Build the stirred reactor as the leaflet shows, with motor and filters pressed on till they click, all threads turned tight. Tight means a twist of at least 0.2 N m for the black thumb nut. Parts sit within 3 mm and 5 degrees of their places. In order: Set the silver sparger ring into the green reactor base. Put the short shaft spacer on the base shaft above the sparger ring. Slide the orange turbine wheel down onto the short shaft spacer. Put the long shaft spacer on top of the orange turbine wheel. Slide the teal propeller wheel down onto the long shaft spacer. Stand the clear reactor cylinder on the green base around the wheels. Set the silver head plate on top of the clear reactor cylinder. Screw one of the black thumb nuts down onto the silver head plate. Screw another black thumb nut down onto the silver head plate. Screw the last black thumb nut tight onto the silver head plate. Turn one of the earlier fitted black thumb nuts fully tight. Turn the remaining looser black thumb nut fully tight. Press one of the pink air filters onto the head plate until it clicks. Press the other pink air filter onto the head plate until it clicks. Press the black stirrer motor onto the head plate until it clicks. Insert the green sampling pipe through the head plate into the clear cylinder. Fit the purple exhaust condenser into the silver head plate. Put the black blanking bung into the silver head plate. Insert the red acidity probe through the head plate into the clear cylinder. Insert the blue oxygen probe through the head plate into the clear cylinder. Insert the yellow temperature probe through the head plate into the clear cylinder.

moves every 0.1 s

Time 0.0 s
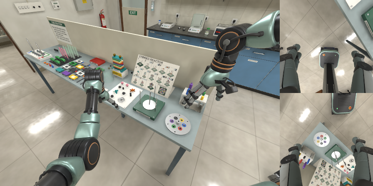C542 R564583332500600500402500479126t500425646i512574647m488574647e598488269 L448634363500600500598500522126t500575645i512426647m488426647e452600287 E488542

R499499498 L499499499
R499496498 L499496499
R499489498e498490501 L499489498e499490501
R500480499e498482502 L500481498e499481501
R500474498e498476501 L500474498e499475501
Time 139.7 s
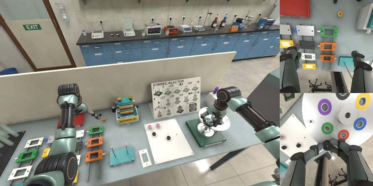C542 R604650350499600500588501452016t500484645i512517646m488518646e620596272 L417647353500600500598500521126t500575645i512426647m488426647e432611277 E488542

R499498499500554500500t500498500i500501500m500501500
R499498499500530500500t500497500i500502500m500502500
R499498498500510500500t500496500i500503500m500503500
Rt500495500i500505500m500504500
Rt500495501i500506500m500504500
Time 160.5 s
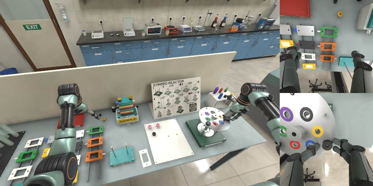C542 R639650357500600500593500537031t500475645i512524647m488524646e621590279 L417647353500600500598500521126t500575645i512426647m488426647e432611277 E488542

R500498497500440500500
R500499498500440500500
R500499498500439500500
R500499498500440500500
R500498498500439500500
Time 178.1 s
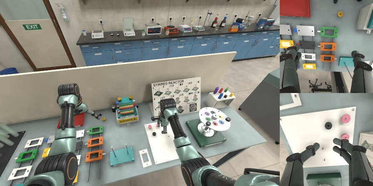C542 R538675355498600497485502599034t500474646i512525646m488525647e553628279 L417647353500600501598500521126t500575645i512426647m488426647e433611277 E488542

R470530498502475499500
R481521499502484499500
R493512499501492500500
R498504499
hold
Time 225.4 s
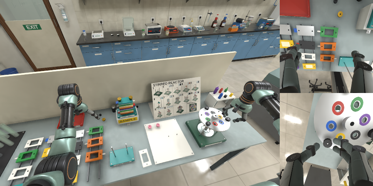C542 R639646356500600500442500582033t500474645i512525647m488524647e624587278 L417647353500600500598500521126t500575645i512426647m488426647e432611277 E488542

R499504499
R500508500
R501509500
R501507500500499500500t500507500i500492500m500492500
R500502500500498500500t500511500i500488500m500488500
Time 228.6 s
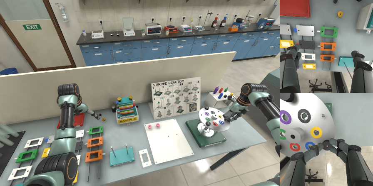C542 R639650357499600500599501516013t500484644i512515646m488515646e621590279 L417647353500600500598500521126t500575645i512426647m488426647e432611277 E488542

R500495499500532500500
R500496499500525500500
R500496499501517499500
R500495499501513499500
R500495499500511500500
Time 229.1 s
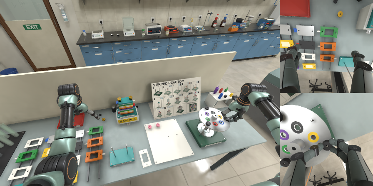C542 R639650358500600500598500481013t500484644i512515646m488515646e621590279 L417647353500600500598500521126t500575645i512426647m488426647e432611277 E488542

R500496499500511500500
R500496499500512500500
R500495499500512500500i500470484
R500496499500512500500
R500496499501511499500
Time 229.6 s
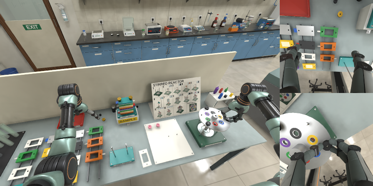C542 R639650358499600499593500463013t500484644i512514646m488515646e620591280 L417647353500600500598500521126t500575645i512426647m488426647e432611277 E488542

R500496498501511499500
R500496498500512500500
R500496499500512500500
R500496499500512500500
R500496498501512500500
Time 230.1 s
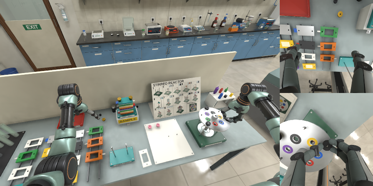C542 R639650358500600500585500447013t500484644i512514646m488515646e620591280 L417647353500600500598500521126t500575645i512426647m488426647e432611277 E488542

R500496498500512500500
R499498498500500500500
hold
hold
hold
hold
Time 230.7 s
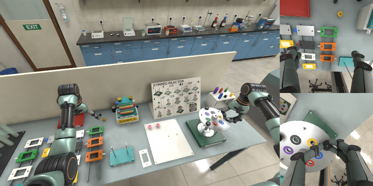C542 R639650358500600500584500446013t500484644i512514646m488515646e620591280 L417647353500600500598500521126t500575645i512426647m488426647e432611277 E488542

R499498498500512500500
R499498498500522500500
R499498498500518500500
hold
R499498498
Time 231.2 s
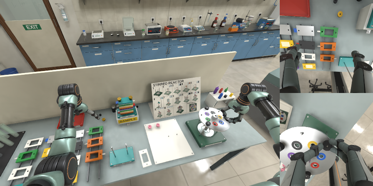C542 R639650358500600499572500431013t500485644i512514646m488516646e620591280 L417647353500600500598500521126t500575645i512426647m488426647e432611277 E488542

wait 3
Rt500529483i500477489m500474488
Rt500511496i500492497m500491497
Rt500499500i500501500m500501500
Rt500498500i500502500m500502500
Rt500497500i500503500m500502500
Rt500497500i500504500m500503500
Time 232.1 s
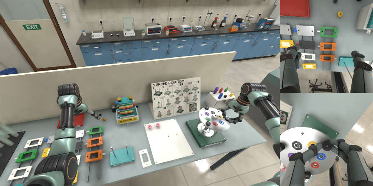C542 R639650358500600499571500430020t500481645i512517646m488519647e620591280 L417647353500600500598500521126t500575645i512426647m488426647e432611277 E488542

Rt500494500i500508500m500506500
Rt500494501i500508501
Rt500497501m500503500
Rt500499501i500502501
hold
Ri500499500
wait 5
R499499498
hold
hold
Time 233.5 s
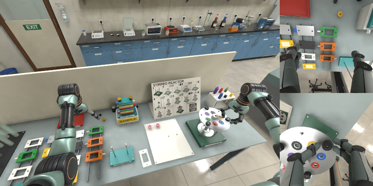C542 R639650358500600499571500430031t500475646i512524647m488524647e620591280 L417647353500600500598500521126t500575645i512426647m488426647e432611277 E488542

hold
R500492498
R499486498500498500500t500499500
R495482497500488500500
R490483496501475500500
R487486495501465500500
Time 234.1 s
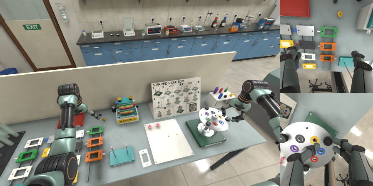C542 R637645357500600500582500443032t500475646i512524647m488524647e623588279 L417647353500600500598500521126t500575645i512426647m488426647e432611277 E488542

R485489495500459500500
R484493495500456500500
R484495495500456500500
R485496495500456500500
R484496495500456500500
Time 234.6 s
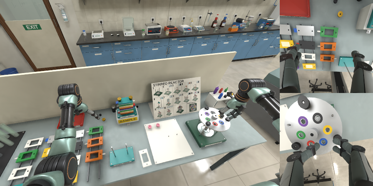C542 R630642356500600500599500516032t500475646i512524647m488524647e625586276 L417647353500600500598500521126t500575645i512426647m488426647e432611277 E488542

R484497494500456500500
R484497494500456500500
R484498494500455500500
R484498495500455500500
R484498495500456500500
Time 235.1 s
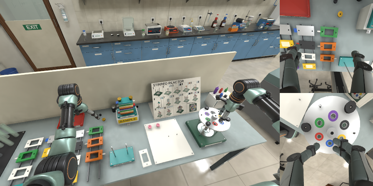C542 R622641354501600500558500582032t500474646i512524647m488524647e626586274 L417647353500600500598500521126t500575645i512426647m488426647e432611278 E488542

R485498495500457500500
R485499495500456500500
R484500494500455500500
R484501494500455500500
R484501495500455500500
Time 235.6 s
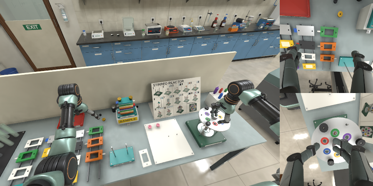C542 R614642352501600500483500599032t500474646i512524647m488524647e626587273 L417647353500600500598500521126t500575645i512426647m488426647e432611278 E488542

R484502495500455500500
R484503495500457500500
R486505495500459500500
R488505495500464500500
R490506496500473500500
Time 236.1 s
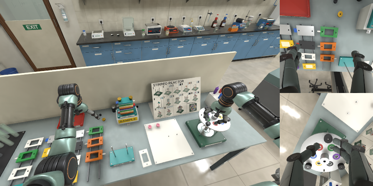C542 R607644350500600501421500561032t500474646i512524647m488524647e624590272 L417647353500600500598500521126t500575645i512426647m488426647e432611277 E488542

R494505497500483500500
R497502498
R499500498500498500500
hold
hold
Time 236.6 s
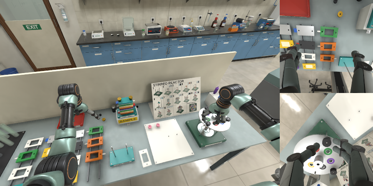C542 R605646350500600501413500548032t500475646i512524647m488524647e623592272 L417647353500600500598500521126t500575645i512426647m488426647e432611278 E488542

R499502498
R499506498
R499509498
R500508498t500505500i500495500m500495500
R499505498500499500500t500512500i500488500m500488500
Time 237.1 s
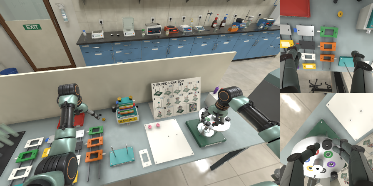C542 R605650350500600500413500549028t500477646i512522647m488522647e622594271 L417647353500600500598500521126t500575645i512426647m488426647e432611277 E488542

R499501498499499500500t500511496i500491497m500491497
Rt500503500i500497500m500497500
R500498499t500508497i500494498m500493498
Rt500524489i500482493m500481493
Rt500537478i500471486m500470485
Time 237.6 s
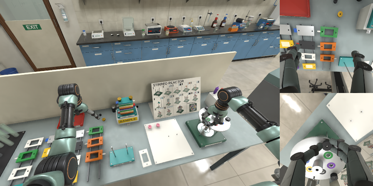C542 R605650350500600499412500548015t500483645i512515646m488516646e621596272 L417647353500600500598500521126t500575645i512426647m488426647e432611278 E488542

Rt500531482i500475488m500475488
Rt500529484i500477489m500476489
Ri500478490
R499498499500504500500t500528485m500477490
R499498498500522499500
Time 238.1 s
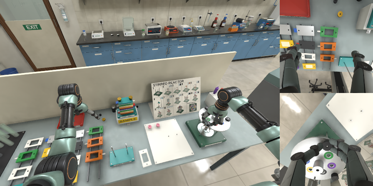C542 R605650350500600499415500552014t500484645i512515646m488516646e621596272 L417647353500600500598500521126t500575645i512426647m488426647e432611278 E488542

R498497498500543499500t500530483i500476489m500475488
R498498498501553500500
R498498498501557500500t500528485i500478490m500477490
R498497498500557500500t500529483i500477489m500476488
R498497499500556500500t500528485i500478490m500477489
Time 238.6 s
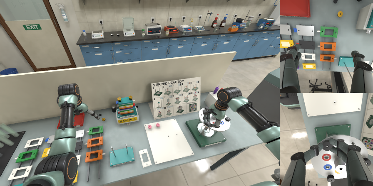C542 R605650349500600500492500600014t500484645i512515646m488516646e621595271 L417647353500600500598500521126t500575645i512426647m488426647e432611277 E488542

R498497499500556500500
R498497499500555499500t500530483i500477489m500475488
R498497499500547499500t500529484m500476489
R498497499500538500500
R498497499500533500500t500533480i500474487m500472486
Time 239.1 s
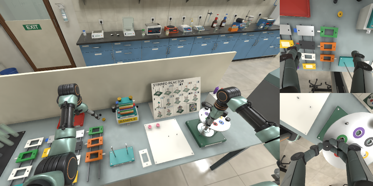C542 R604650350500600499569500573014t500484645i512515646m488516646e621596272 L417647353500600500598500521126t500575645i512426647m488426647e432611277 E488542

R499497499500532500500t500536477i500471485m500469484
R499497499500532500500t500537475i500470484m500468483
R499497499501531500500
R499497498501524500500t500537476
R499497498500516500500
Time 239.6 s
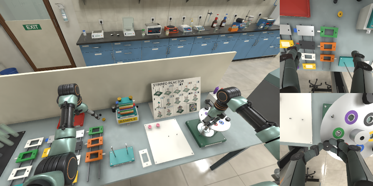C542 R604650350500600500595500532013t500484644i512514646m488516646e621596272 L417647353500600500598500521126t500575645i512426647m488426647e432611277 E488542

R499497498499512500500
R499497498500511500500
R499497498500512500500
R499497498500512500500
R499497498500512500500
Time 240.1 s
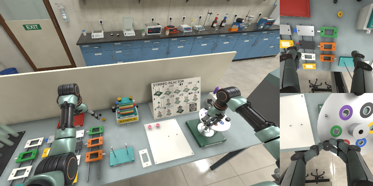C542 R604650350500600500599500514013t500484644i512514646m488516646e620597272 L417647353500600500598500521126t500575645i512426647m488426647e432611277 E488542

R499497498500511500500
R499497498500511500500
R499497498500512500500
R499498498500497500500
hold
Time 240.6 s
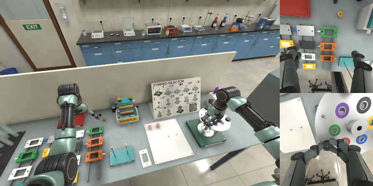C542 R604650350500600499600500508013t500485644i512515646m488516646e620597272 L417647353500600500598500521126t500575645i512426647m488426647e432611277 E488542

hold
hold
hold
R499498498500512500500
R499498498500522500500
R499498498500518500500
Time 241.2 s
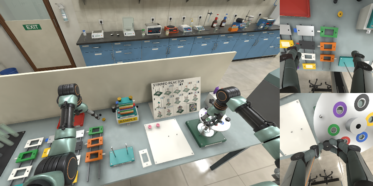C542 R604650350500600499600500494013t500485644i512514646m488516646e620597272 L417647353500600500598500521126t500575645i512426647m488426647e432611277 E488542

hold
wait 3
Rt500520491i500484494m500482493
Rt500499500i500499500m500499500
Rt500499500i500501500m500501500
Rt500498500i500502500m500502500
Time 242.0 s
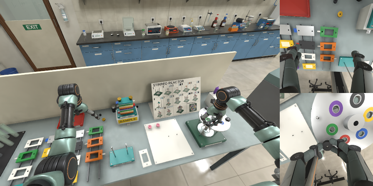C542 R604650350500600499599499488018t500482645i512516647m488518647e620597272 L417647353500600500598500521126t500575645i512426647m488426647e432611277 E488542

Rt500497499i500504499m500503499
Rt500494500i500507500m500505500
Rt500493500i500508500m500505499
Rt500496501i500507500m500504500
Ri500503500m500501500
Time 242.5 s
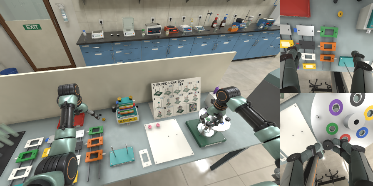C542 R604650350500600499599500487031t500476645i512524646m488524646e620597272 L417647353500600501598500521126t500575645i512426647m488426647e432611278 E488542

hold
Ri500499500
hold
hold
R500491498
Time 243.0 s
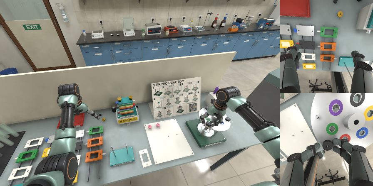C542 R604650350500600499599500487031t500475645i512524646m488524647e620597272 L417647353500600500598500521126t500575645i512426647m488426647e432611278 E488542

R497485499t500496500i500503500m500503500
R482483504499501501500
R465488509498502501500t500497500
R452499513500503502500i500501500
R446510515502503502500
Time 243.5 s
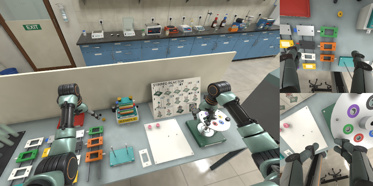C542 R589646355498600499599502484038t500472646i512527646m488527647e611605279 L417647353500600500598500521126t500575645i512426647m488426647e432611277 E488542

R446519514504503501500
R449525514504502499500
R451529514502502498500
R451531515499502497500
R451531516498502496500
